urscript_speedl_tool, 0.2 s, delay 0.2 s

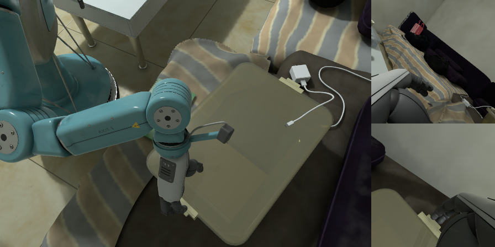R -21 534 113, 29 95 8, -45 21 -87, 76, tips 15 3 125, 21 92 126, 4 96 126. L -356 575 801, 65 13 -75, -76 -2 -66, 96, tips 15 12 123, 21 -106 124, 4 -106 125. Camera 714, -5 89 45, 100 6 0

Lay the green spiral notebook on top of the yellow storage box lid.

speedl(in_tool([-0.035, -0.069, -0.027, 0.47, -0.28, -1.18]), a=5) # right
rq_move(116) # right
set_thumb([0.000, 0.000, 0.000]) # right
set_index([0.000, -0.019, -0.001]) # right
set_middle([0.000, -0.015, 0.000]) # right
speedl(in_tool([0.000, 0.000, 0.000, 0.00, 0.00, 0.00]), a=5) # left
rq_move(0) # left
set_thumb([0.000, 0.000, 0.000]) # left
set_index([0.000, 0.000, 0.000]) # left
set_middle([0.000, 0.000, 0.000]) # left
